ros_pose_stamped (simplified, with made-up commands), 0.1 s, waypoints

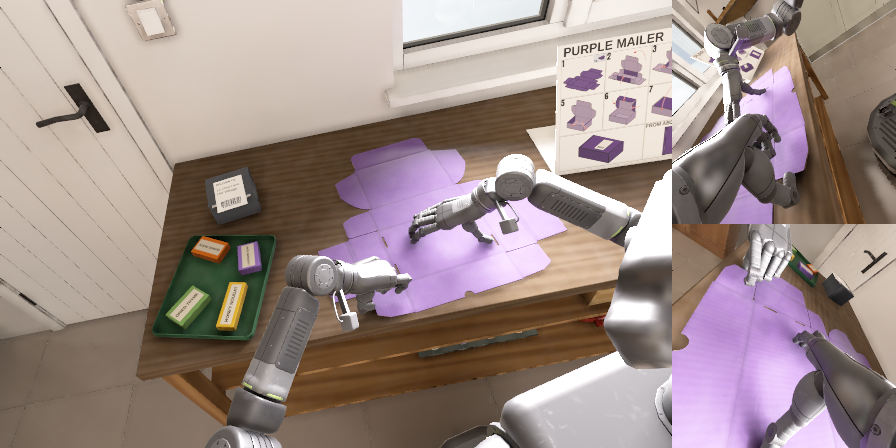R 526 -69 -4, 1 1 -100, 45 89 1, 96, tips 15 -37 105, 21 130 107, 4 132 106, -13 131 105, -31 125 83. L 444 128 8, 1 -14 -99, -9 99 -15, 31, tips 16 -14 108, 16 -77 108, 6 -44 75, -10 -40 66, -22 -39 60. Base. Camera 37 274 770, 65 -12 -75, -33 -93 -14
right_pose: {position: {x: 0.5259, y: -0.0688, z: -0.0041}, orientation: {x: 0.231, y: 0.973, z: 0.006, w: 0.005}}
right_gripper: {position: 0.0960}
right_thumb: {thumb_x: 0.0149, thumb_y: -0.0372, thumb_z: 0.1051}
right_index: {index_x: 0.0210, index_y: 0.1299, index_z: 0.1067}
right_middle: {middle_x: 0.0039, middle_y: 0.1323, middle_z: 0.1062}
right_ring: {ring_x: -0.0126, ring_y: 0.1307, ring_z: 0.1045}
right_little: {little_x: -0.0309, little_y: 0.1251, little_z: 0.0832}
left_pose: {position: {x: 0.4442, y: 0.1281, z: 0.0076}, orientation: {x: -0.045, y: 0.996, z: -0.073, w: 0.003}}
left_gripper: {position: 0.0314}
left_thumb: {thumb_x: 0.0156, thumb_y: -0.0141, thumb_z: 0.1076}
left_index: {index_x: 0.0162, index_y: -0.0775, index_z: 0.1075}
left_middle: {middle_x: 0.0061, middle_y: -0.0436, middle_z: 0.0745}
left_ring: {ring_x: -0.0098, ring_y: -0.0400, ring_z: 0.0659}
left_little: {little_x: -0.0215, little_y: -0.0393, little_z: 0.0600}
base: {forward: 0.0000, left: 0.0000, turn_left: 0.000}

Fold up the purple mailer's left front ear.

right_pose: {position: {x: 0.5243, y: -0.0692, z: -0.0154}, orientation: {x: 0.225, y: 0.974, z: 0.000, w: -0.003}}
right_thumb: {thumb_x: 0.0154, thumb_y: -0.0353, thumb_z: 0.1076}
right_index: {index_x: 0.0215, index_y: 0.1294, index_z: 0.1068}
right_middle: {middle_x: 0.0040, middle_y: 0.1273, middle_z: 0.1113}
right_little: {little_x: -0.0311, little_y: 0.1255, little_z: 0.0837}
left_pose: {position: {x: 0.4433, y: 0.1125, z: 0.0407}, orientation: {x: -0.048, y: 0.996, z: -0.081, w: 0.002}}
left_gripper: {position: 0.0276}
left_thumb: {thumb_x: 0.0162, thumb_y: -0.0175, thumb_z: 0.1064}
left_index: {index_x: 0.0159, index_y: -0.0776, index_z: 0.1073}
left_middle: {middle_x: 0.0069, middle_y: -0.0435, middle_z: 0.0741}
left_ring: {ring_x: -0.0100, ring_y: -0.0400, ring_z: 0.0660}
left_little: {little_x: -0.0213, little_y: -0.0394, little_z: 0.0601}
base: {forward: 0.0004, left: -0.0002, turn_left: 0.001}
